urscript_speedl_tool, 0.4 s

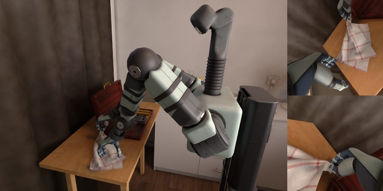R -240 551 921, -20 98 4, -96 -20 19, 0, tips 13 35 103, 18 47 105, 3 46 104, -10 42 102. L -140 528 672, 10 99 -2, 94 -10 -33, 64, tips 12 -1 105, 18 -77 105, 4 -77 105, -11 -78 102. Base. Camera 637, 0 34 94, 100 -1 0

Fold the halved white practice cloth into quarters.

speedl(in_tool([-0.011, 0.096, 0.096, -0.26, -0.01, 0.01]), a=5) # right
rq_move(255) # right
set_thumb([0.000, 0.000, 0.000]) # right
set_index([0.000, 0.000, 0.000]) # right
set_middle([0.000, 0.000, 0.000]) # right
set_ring([0.000, 0.000, 0.000]) # right
speedl(in_tool([0.000, 0.000, 0.000, 0.00, 0.00, 0.00]), a=5) # left
rq_move(54) # left
set_thumb([0.000, 0.000, 0.000]) # left
set_index([0.000, 0.000, 0.000]) # left
set_middle([0.000, 0.000, 0.000]) # left
set_ring([0.000, 0.000, 0.000]) # left
set_base([0.000, 0.000, 0.000])
